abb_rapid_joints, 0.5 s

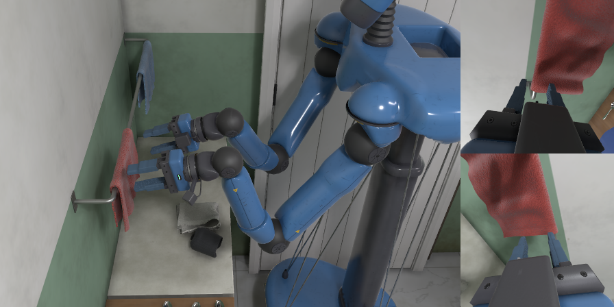R joints -44 42 104 -45 -84 -58, 633 108 1212, 95 -5 -31, 30 -15 94, 43. L joints 12 32 129 12 -84 -94, 652 291 1241, 98 -1 -21, -21 0 -98, 43. Torso joints 621. Base. Camera 475 1187 2014, -4 -79 -62, -100 4 2
T_ROB_R: MoveAbsJ [-44.4,42.0,104.0,-44.8,-84.3,-57.9], vmax, fine, tool0;
T_ROB_R: g_MoveTo 43.2;
T_ROB_L: MoveAbsJ [12.3,32.5,128.9,12.4,-83.9,-94.2], vmax, fine, tool0;
T_ROB_L: g_MoveTo 43.4;
Set_torso [620.9];
Set_base [0.0,0.0,0.0];

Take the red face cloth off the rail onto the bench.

T_ROB_R: MoveAbsJ [-43.3,43.2,102.7,-44.2,-77.0,-66.3], vmax, fine, tool0;
Set_base [0.1,0.0,0.0];
